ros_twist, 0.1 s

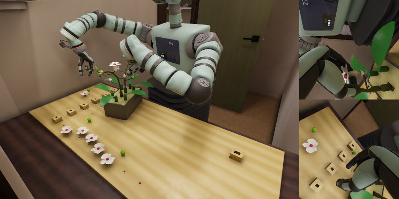R 539 -151 182, 35 18 -92, -90 -21 -38, 17, tips 13 19 105, 12 61 105, 6 36 62. L 370 30 193, 18 -51 -84, 92 40 -5, 5, tips 14 -21 90, 16 -42 91, 5 -37 54. Base. Camera 759 692 474, -52 -70 -49, -80 61 -3

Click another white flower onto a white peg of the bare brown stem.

right_twist: {linear: {x: 0.000, y: 0.000, z: 0.000}, angular: {x: 0.00, y: 0.00, z: 0.00}}
right_gripper: {position: 0.018}
right_thumb: {thumb_x: 0.000, thumb_y: 0.000, thumb_z: 0.000}
right_index: {index_x: 0.000, index_y: 0.000, index_z: 0.000}
right_middle: {middle_x: 0.000, middle_y: 0.000, middle_z: 0.000}
left_twist: {linear: {x: -0.001, y: 0.002, z: 0.030}, angular: {x: 0.00, y: 0.00, z: 0.00}}
left_gripper: {position: 0.000}
left_thumb: {thumb_x: 0.000, thumb_y: 0.000, thumb_z: 0.000}
left_index: {index_x: 0.000, index_y: 0.000, index_z: 0.000}
left_middle: {middle_x: 0.000, middle_y: 0.000, middle_z: 0.000}
cmd_vel: {linear: {x: 0.000, y: 0.000}, angular: {z: 0.00}}
